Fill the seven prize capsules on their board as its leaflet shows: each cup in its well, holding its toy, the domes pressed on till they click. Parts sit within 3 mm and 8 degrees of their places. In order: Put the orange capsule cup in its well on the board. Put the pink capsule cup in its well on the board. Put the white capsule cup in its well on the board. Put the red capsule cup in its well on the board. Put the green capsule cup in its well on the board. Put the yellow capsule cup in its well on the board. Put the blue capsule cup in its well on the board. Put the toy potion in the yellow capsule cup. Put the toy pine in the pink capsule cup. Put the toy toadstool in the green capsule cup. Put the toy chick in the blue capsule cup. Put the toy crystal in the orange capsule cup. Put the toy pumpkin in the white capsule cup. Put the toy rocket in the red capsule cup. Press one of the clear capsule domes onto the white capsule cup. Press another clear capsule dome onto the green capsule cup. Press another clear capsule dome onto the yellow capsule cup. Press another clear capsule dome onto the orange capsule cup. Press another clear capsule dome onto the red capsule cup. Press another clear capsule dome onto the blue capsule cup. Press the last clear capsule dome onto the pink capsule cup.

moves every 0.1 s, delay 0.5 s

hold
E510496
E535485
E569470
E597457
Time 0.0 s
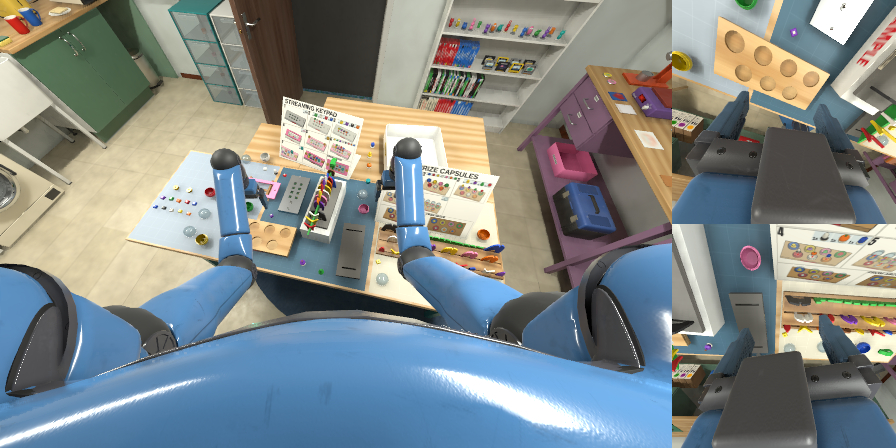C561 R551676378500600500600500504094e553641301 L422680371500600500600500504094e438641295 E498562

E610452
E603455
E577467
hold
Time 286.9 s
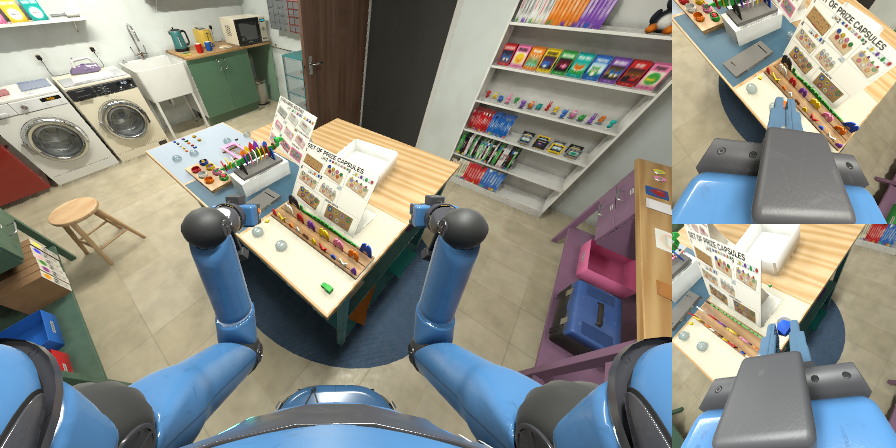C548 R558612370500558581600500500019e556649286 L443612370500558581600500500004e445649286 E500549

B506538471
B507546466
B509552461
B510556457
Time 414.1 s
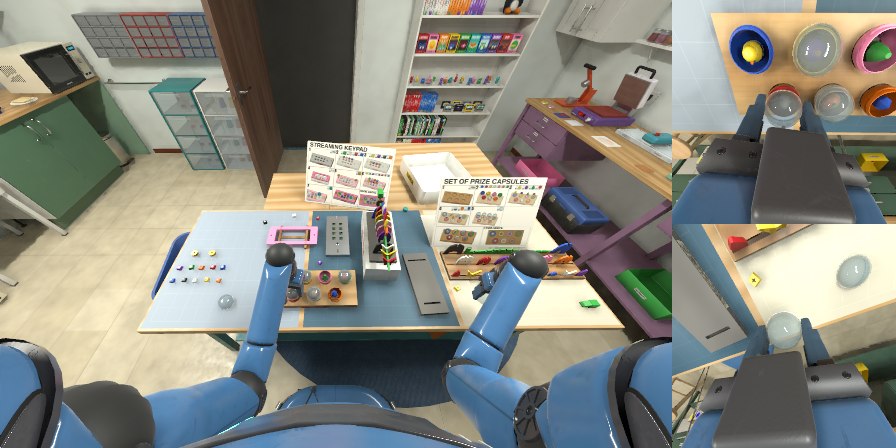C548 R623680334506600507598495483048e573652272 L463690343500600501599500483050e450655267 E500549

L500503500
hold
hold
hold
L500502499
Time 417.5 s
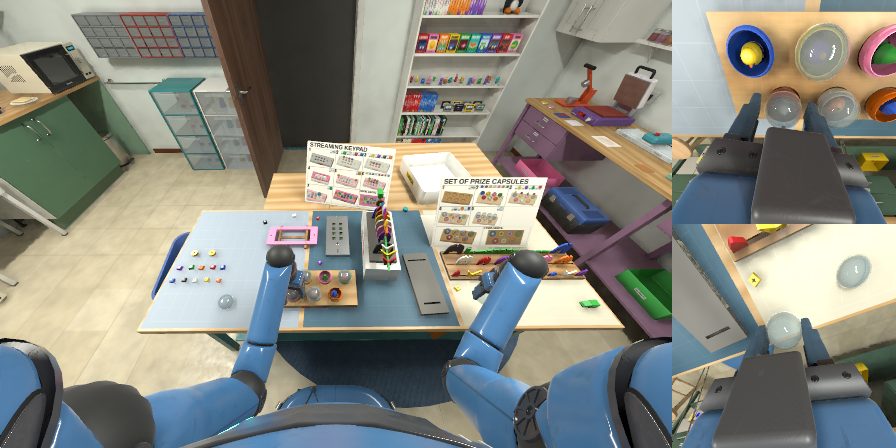C548 R623680334506600507598495483048e573652272 L462693343500600500599500483063e450655266 E500549

L500475501508500499500
L500477502508500498500
L500482502507500498500
L500490501
hold
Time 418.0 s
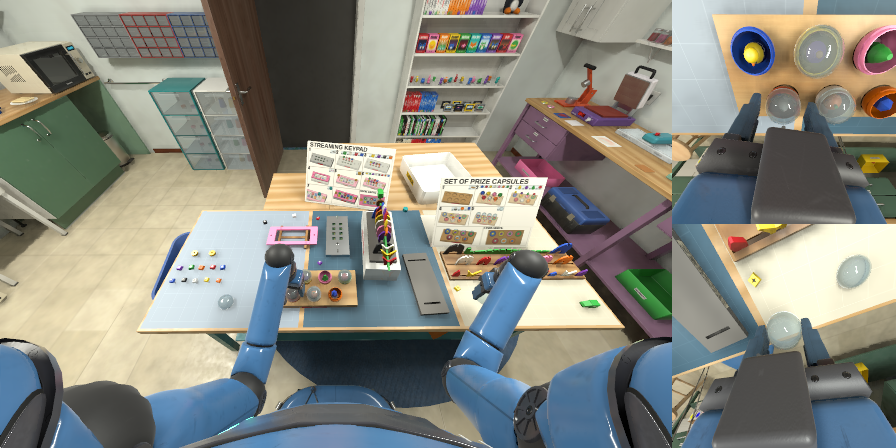C548 R623680334506600507598495483048e573652272 L462689343501600503599500483063e450655266 E500549

hold
hold
L500507499502500500500
L500515498503500500500
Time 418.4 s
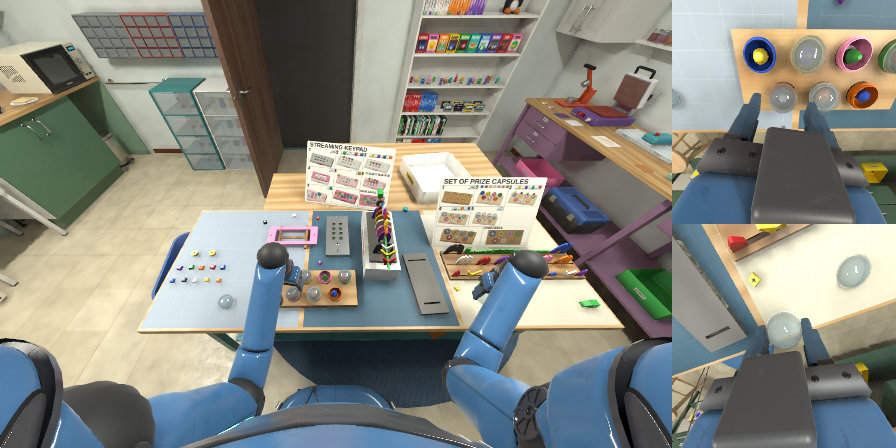C548 R623680334506600507598495483048e573652272 L462680344503599513599499483063e449655264 E500549

L500518497503500501500
L500517498503500500500
L500515499
L499514499
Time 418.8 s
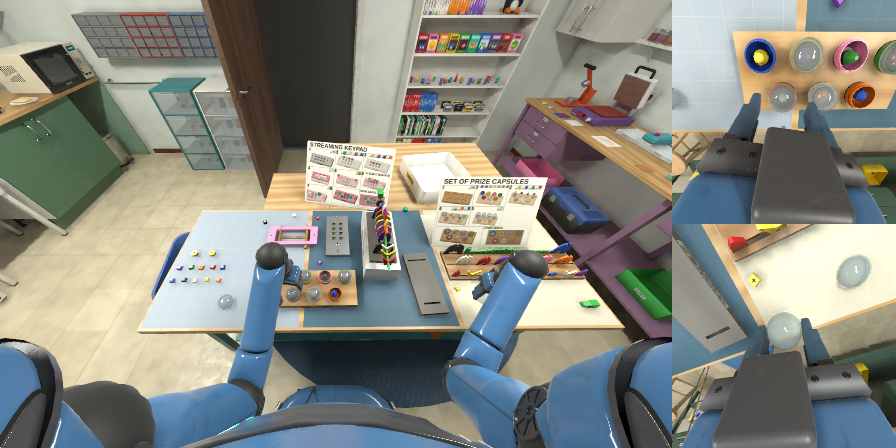C548 R623680334506600507598495483048e573652272 L462679344503599515599499483063e449655263 E500549

L500513500
L500511500
L500506500
hold
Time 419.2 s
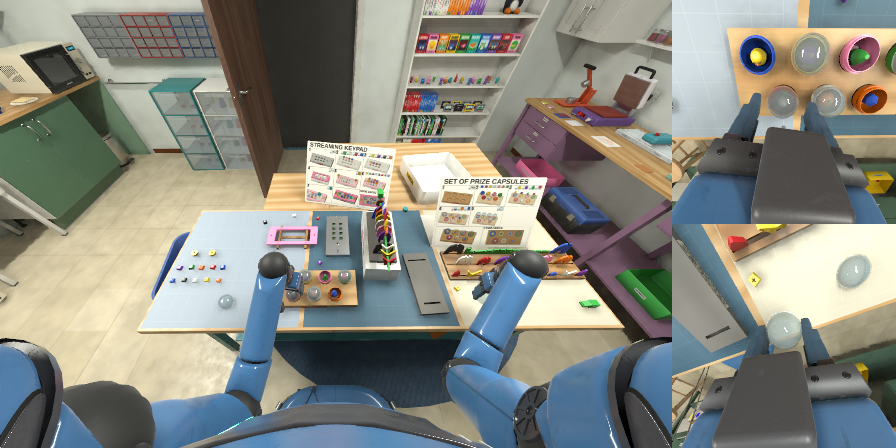C548 R623680334506600507598495483048e573652272 L462686343503598520599500483063e449656258 E500549

hold
L500499499500500500484
hold
L500500500
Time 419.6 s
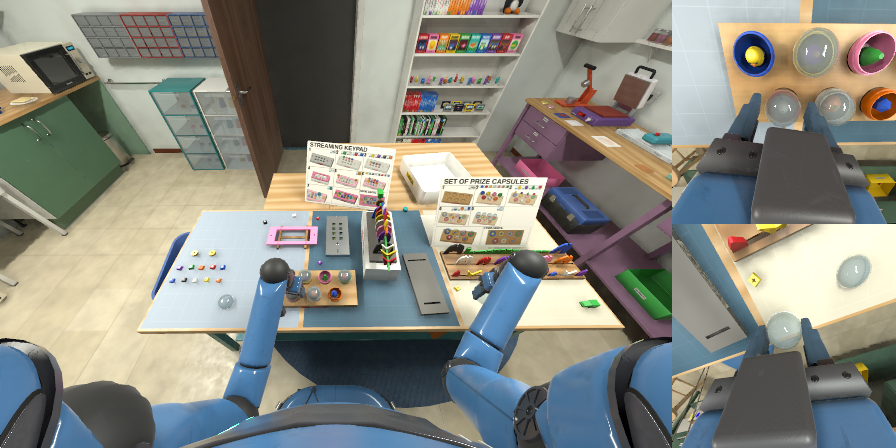C548 R623680334506600507598495483048e573652272 L462692343503598520599500483063e448656255 E500549

hold
hold
L500498500
L500495500
L500492500
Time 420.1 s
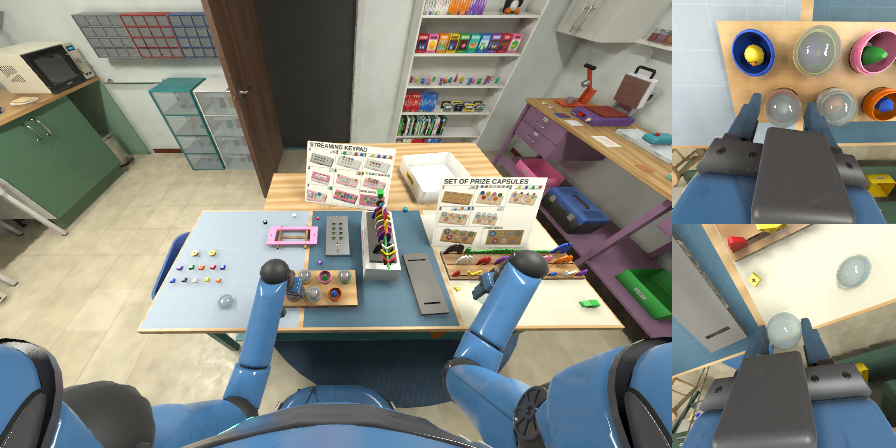C548 R623680334506600507598495483048e573652272 L462692343503598520599500483059e448656255 E500549

L500492500
L500498501
L501505502
L501507501
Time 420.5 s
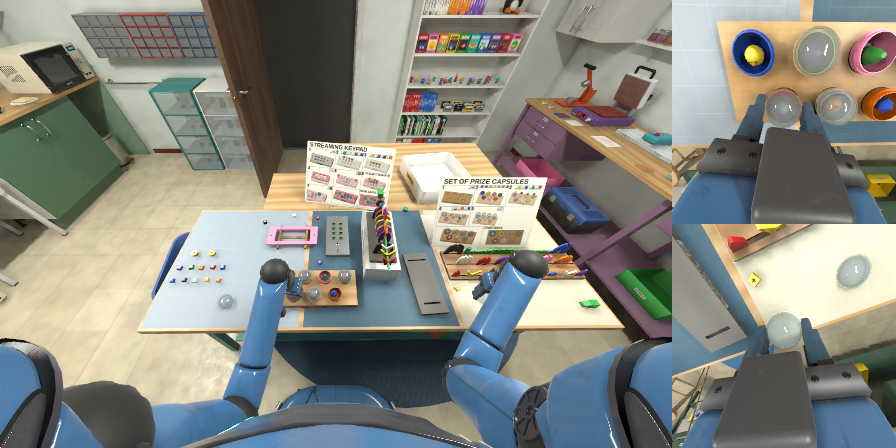C548 R623680334506600507598495483048e573652272 L462691343503598520599500483050e448656255 E500549

L500506500500500500513
L500504500
L500501500
hold
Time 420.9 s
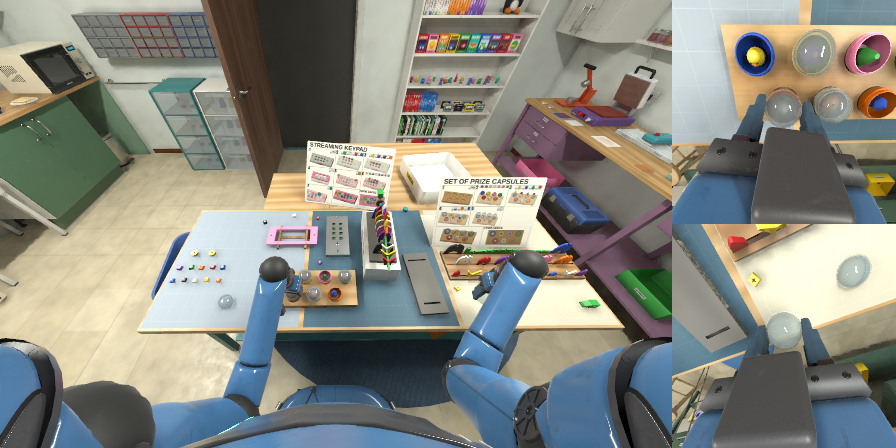C548 R623680334506600507598495483048e573652272 L462690343503598520599500483050e448656256 E500549

hold
hold
L500498500
L500492500
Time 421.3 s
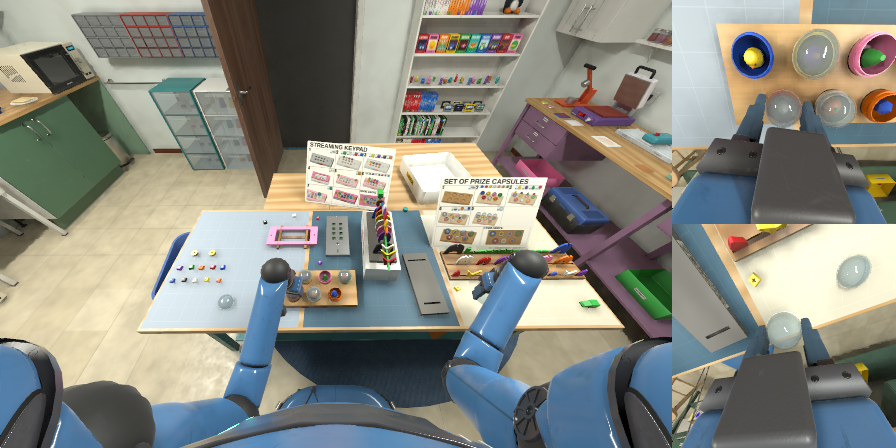C548 R623680334506600507598495483048e573652272 L463692344503598520599500483050e448656256 E500549

L500484500
L500479499
L500477500
L500479500
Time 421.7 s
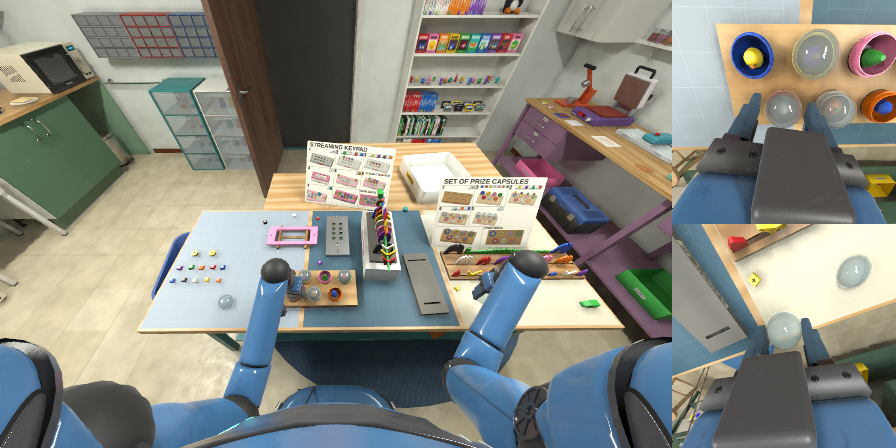C548 R623680334506600507598495483048e573652272 L463692344503598520599500483063e448656256 E500549

L500483500
L500490500
hold
hold
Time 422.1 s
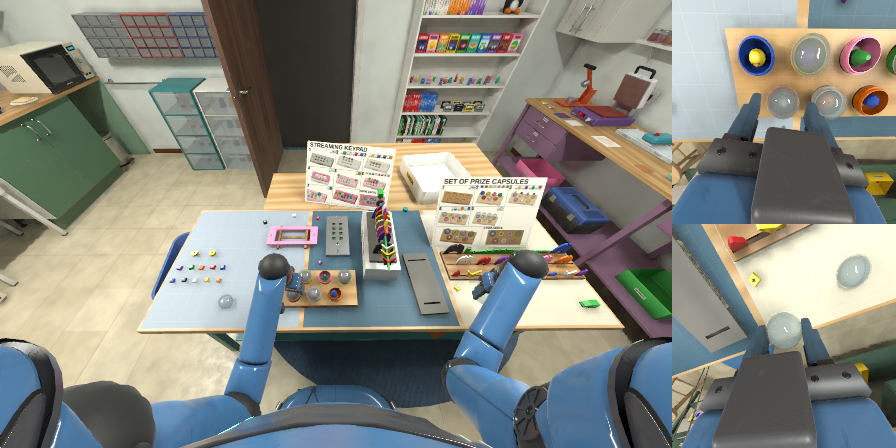C548 R623680334506600507598495483048e573652272 L463685343503598520599500483063e449656257 E500549

hold
R501487501505501496500 L489500499499497501500
R502473503510502492500 L476500498499493501504
R502460503513502490500 L463500497499489500500
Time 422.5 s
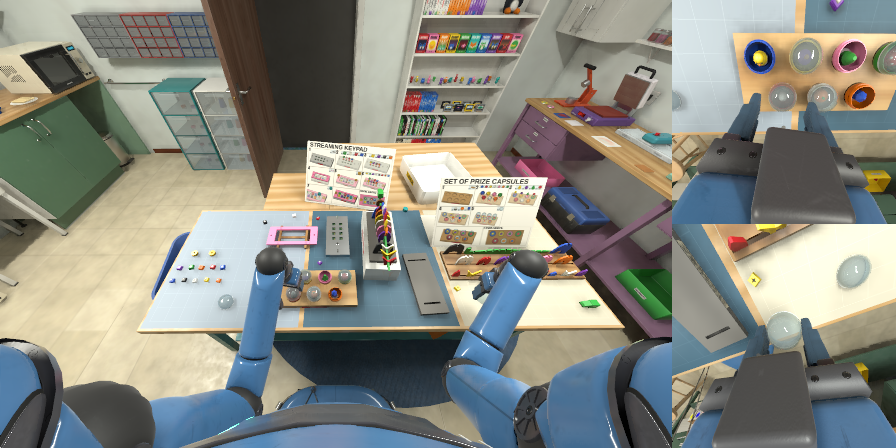C548 R623680334506600507598495483048e573652272 L463679343503598520599500483063e449656260 E500549

R502452503514503489500 L454499497499486500506
R502447503515503489500 L451499497500485500500
R503446504515503490500 L450500497500485500503
R503445504515503490500 L450500497500484500500
R500445504515503490500 L450500497500484501500
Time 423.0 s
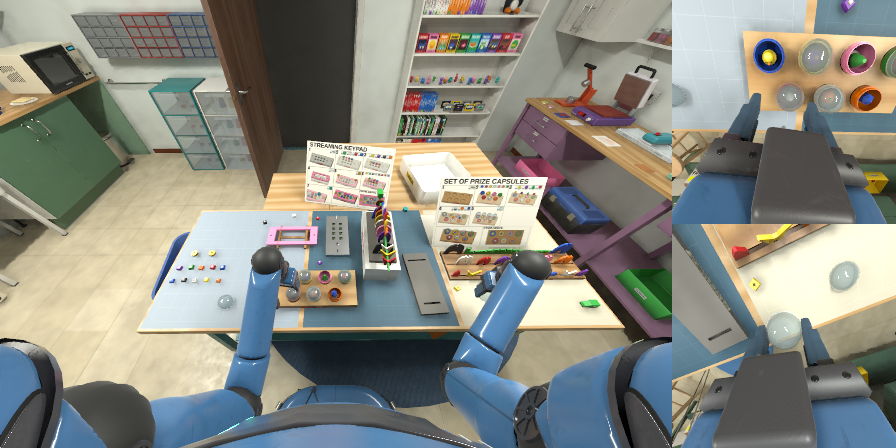C548 R624674335512598515598491481048e571652270 L457679343502598519599501488063e448656260 E500549

R492447504515501491500 L450501497499485501500
R483451507515498491500 L450502497498485500500
R475460518514494492500 L452507496497486499500
R469471530513492494500 L457512496495488499500
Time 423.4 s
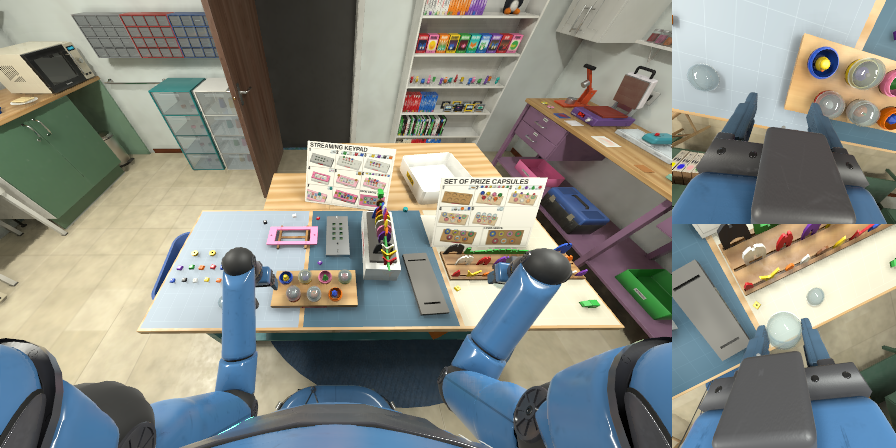C548 R625652336529589535594480474048e571653270 L437679342498598518600500510072e446656259 E500549

R462483534511490497500 L471515497494492498500
R456492533508488499500 L486515498494496498500
R453497528505487501500 L496510499
R451499524503487502500
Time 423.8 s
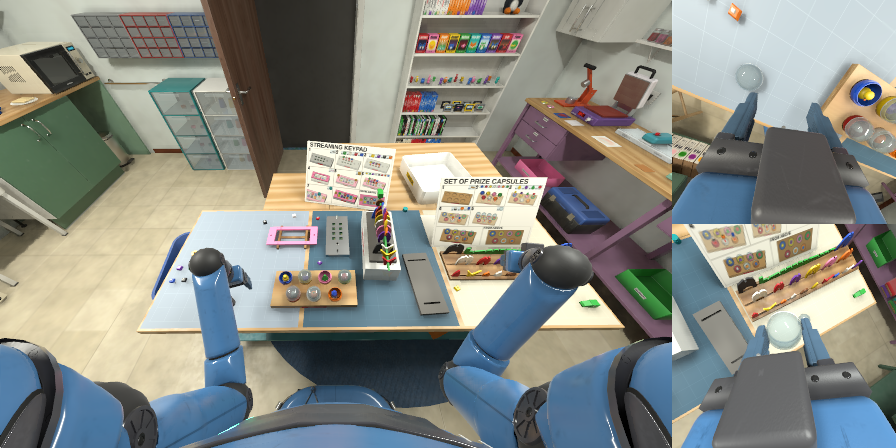C548 R621629338541574554591474467048e571652272 L415679340495599516594500533072e442655263 E500549

R448500520503487502500
R446501517502487502500
R445501513501487503500
R444501510500487503500 L499500500
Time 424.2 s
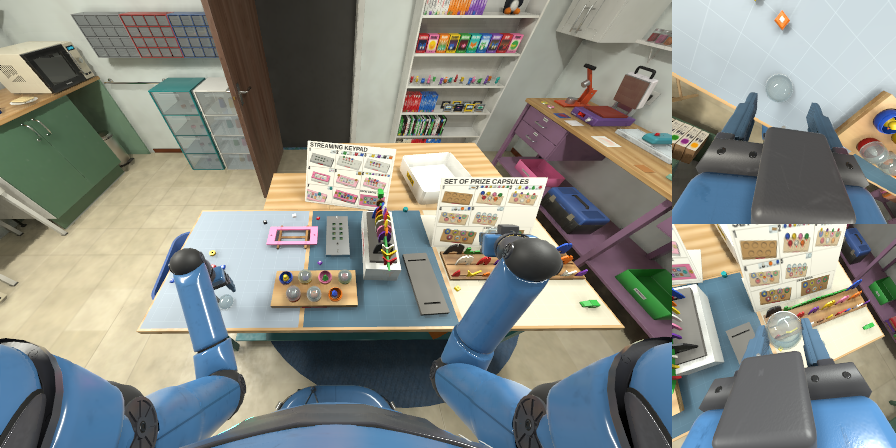C548 R605620352536562570593473476048e567652274 L402685339497600507589500545072e438654267 E500549

R444500507500487502500
R445500505500487503500
R444500501500487503500
R444501498500487503500
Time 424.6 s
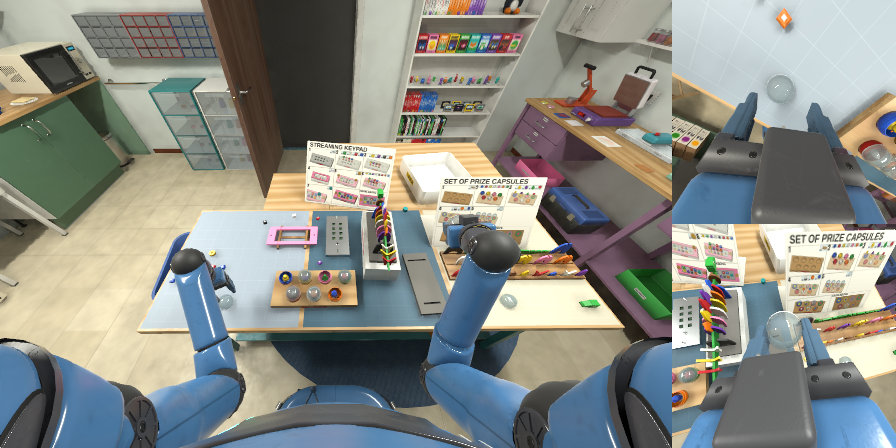C548 R582620361520559578597476493048e561653275 L402686339496600507589500545072e438654267 E500549

R444501495499487503500
R444501492498487502500
R445500488497487502500
R447501483496487502500
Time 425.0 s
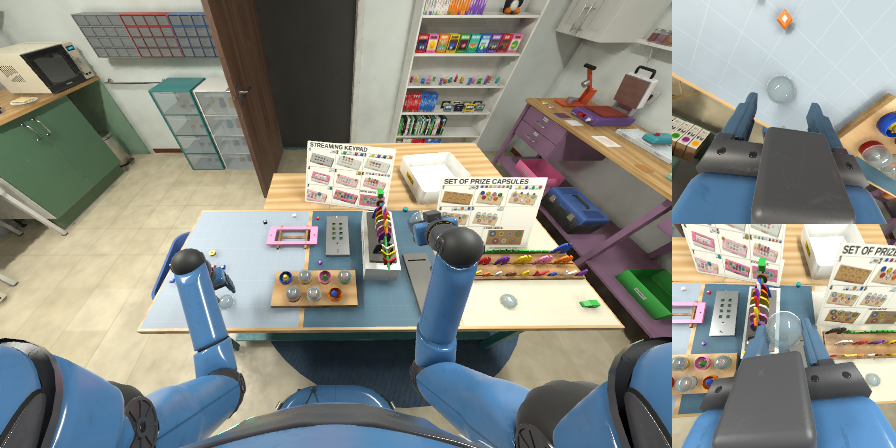C548 R558620364503559580597480511048e556653275 L402686339496600507589500545072e438654267 E500549

R449504478495488502500
R452508475493488501500
R458518474489489499500
R465530476486491497500
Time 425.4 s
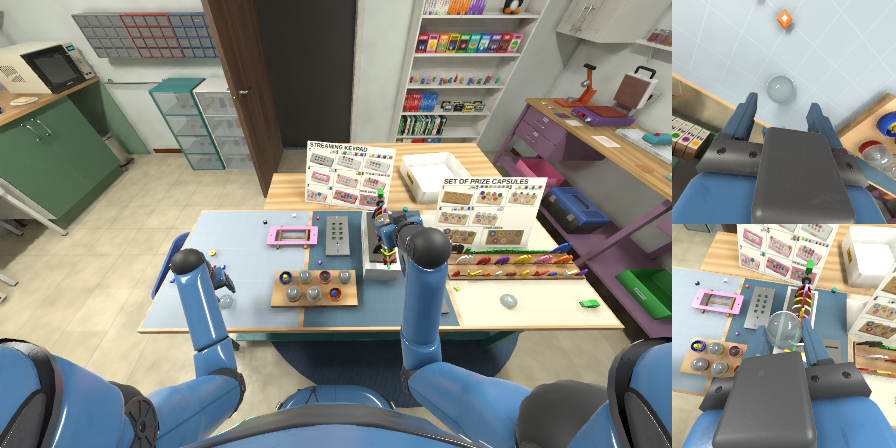C548 R533620363486560579594483530048e550652275 L401686339496600507589500545072e438654267 E500549

R475542484484495495500
R484550493483498493500
R493554496483500493500
R499555496483502493500
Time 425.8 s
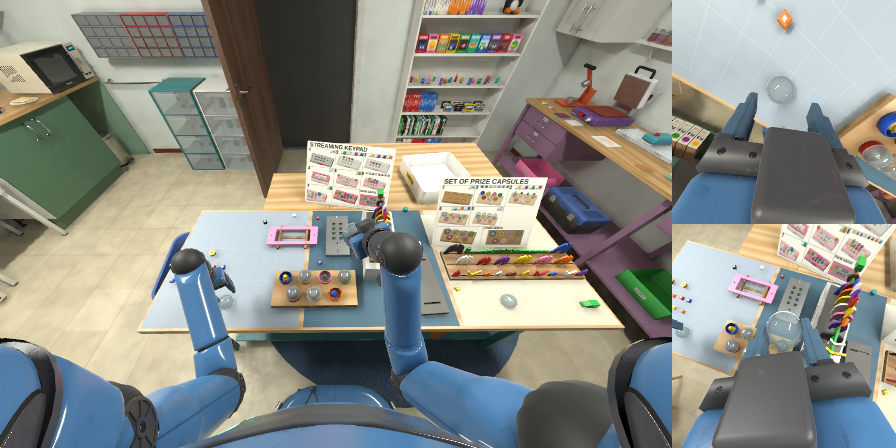C548 R513621355473564572588487545048e544652275 L402686339496600507589500545072e438654267 E500549

R502554496483503492500
R503553496484503492500
R502552496484503492500
R502548496485504492500
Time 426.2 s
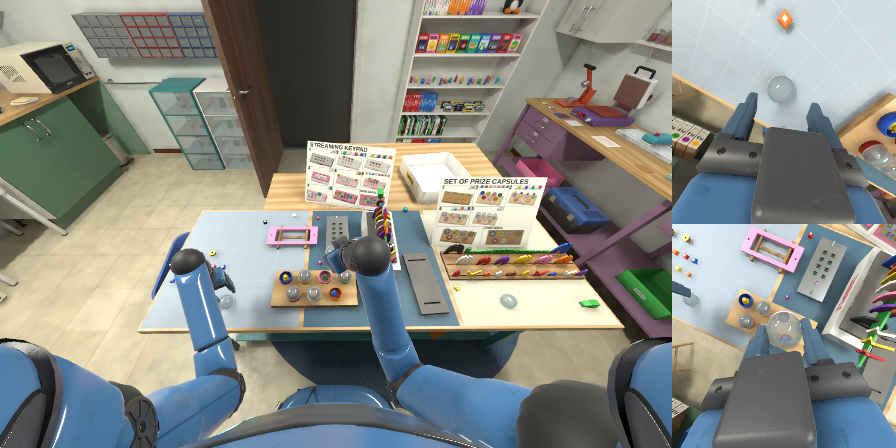C548 R499639347471581551582494557048e542652273 L402686339496600507589500545072e438654267 E500549

R502537497488503494500
R502526497491502496500
R501513498495501497500
R500503499499500499500
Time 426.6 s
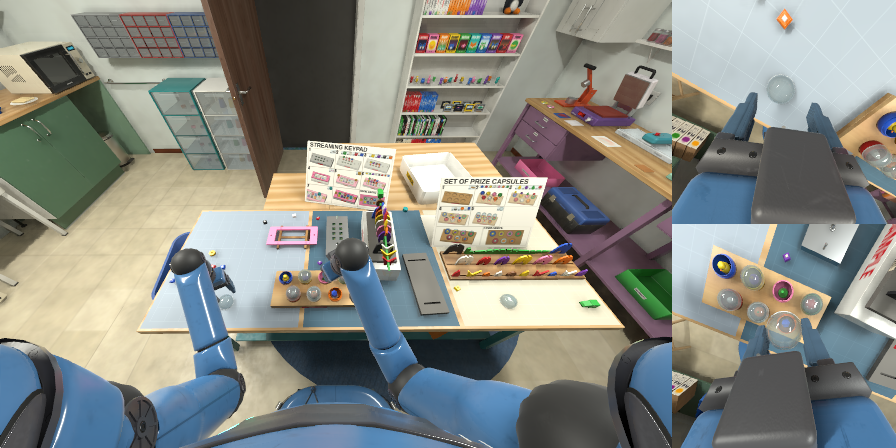C548 R499660345482593532584498555048e542653271 L401686339496600507589500545072e438654267 E500549

R500499500
hold
hold
hold
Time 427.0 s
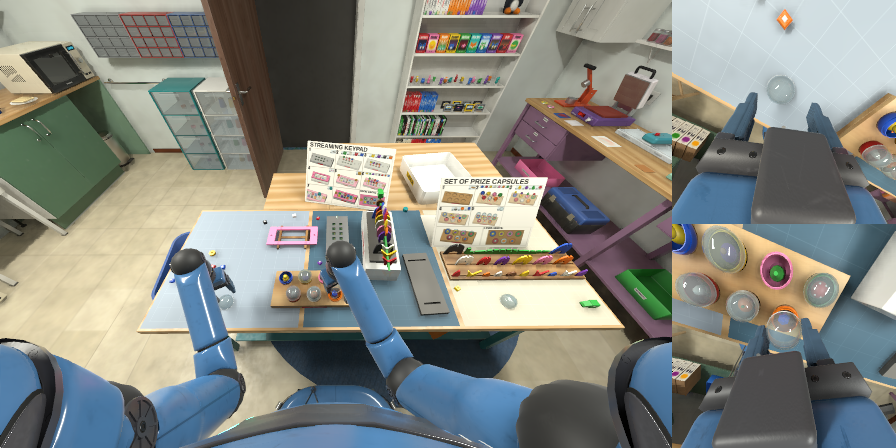C548 R500680343493599511586500551048e541652273 L402686339496600507589500545072e438654267 E500549

R500509499496500497500
R501518498492500495500
R501519498493500496500
R501516499496500498500
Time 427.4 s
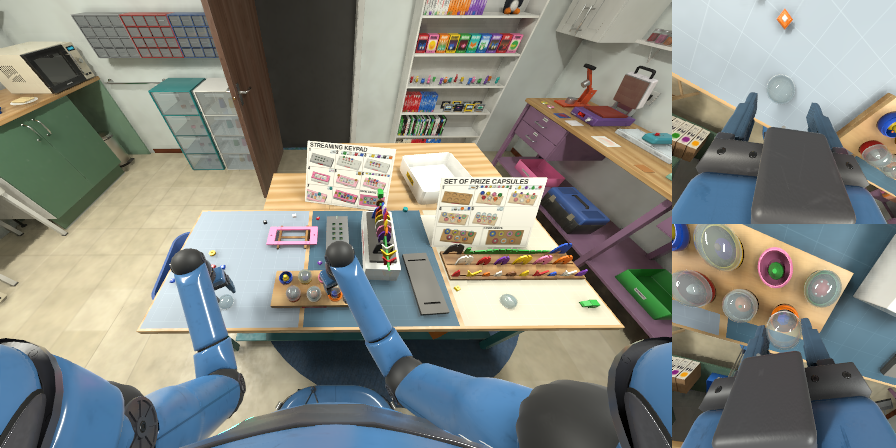C548 R500681343494599510586500551048e541652274 L402686339496600507589500545072e438654267 E500549

R500509500
hold
hold
hold
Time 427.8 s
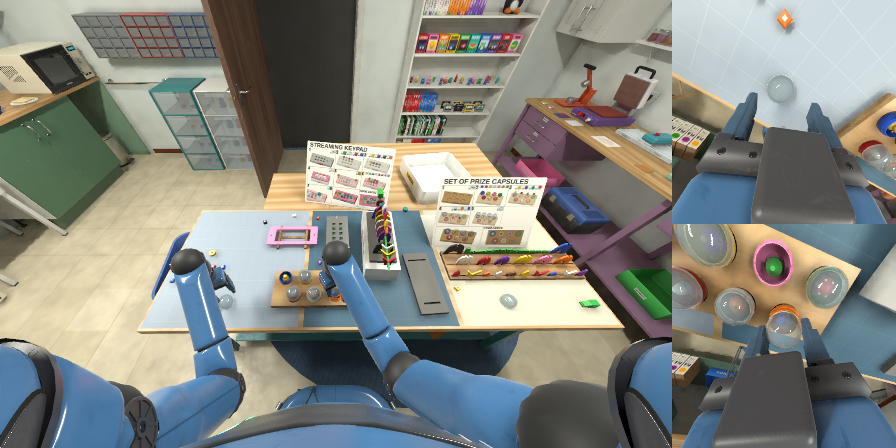C548 R500686343499600502586500551048e540651275 L402686339496600507589500545072e438654267 E500549

hold
R500501499
R501502498
R501502499
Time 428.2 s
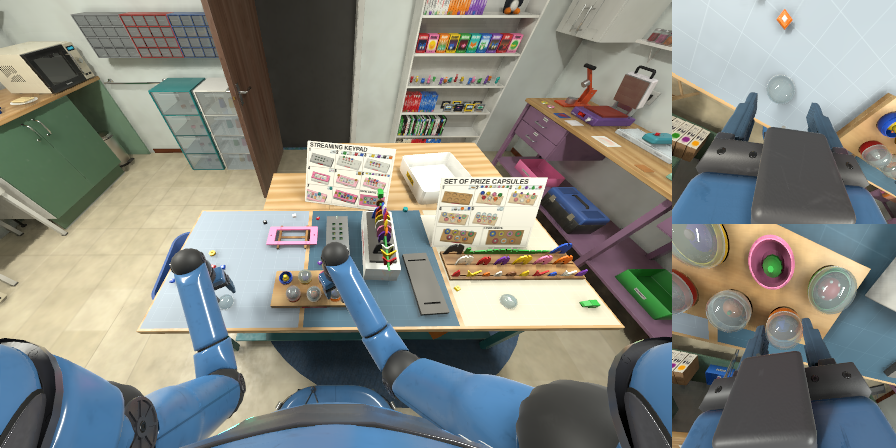C548 R500690343500600500586500551050e539651276 L402686339496600507589500545072e438654267 E500549

R500502500
R500502500
R500503500
hold
hold
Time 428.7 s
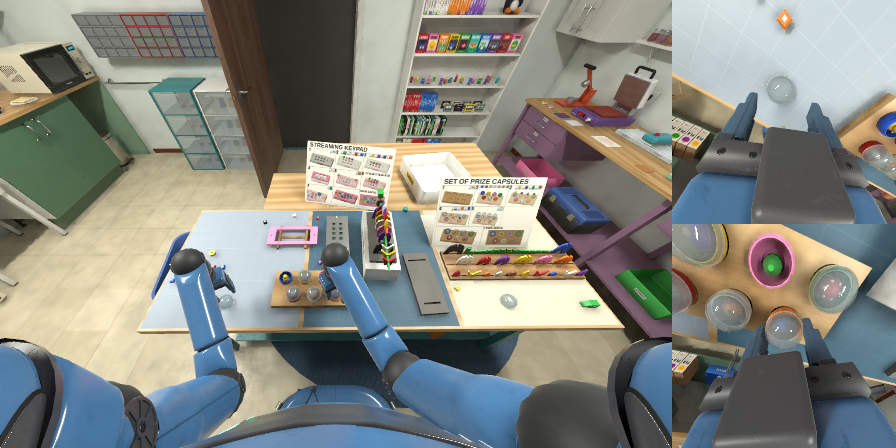C548 R500690342500600500586500551051e540651275 L402686339496600507589500545072e438654267 E500549

hold
R500502499
R500504499
R500506500
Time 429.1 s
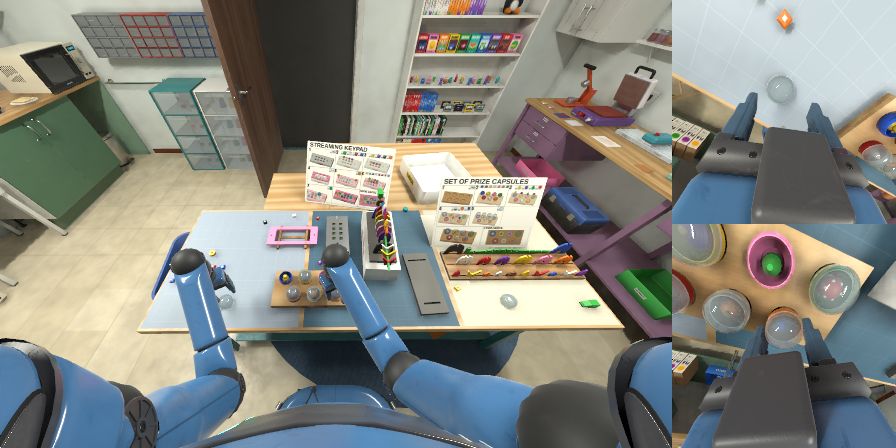C548 R500691342500600500586500551051e540651275 L402686339496600507589500545072e438654267 E500549

R500507500
R500509500
R500510500
hold
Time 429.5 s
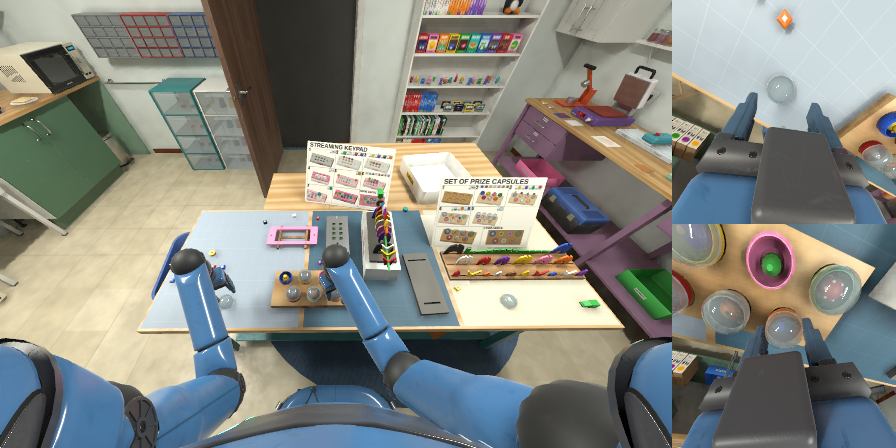C548 R500692342500600500586500551051e540651275 L402686339496600507589500545072e438654267 E500549

hold
R501505499
R501501499
R501497499
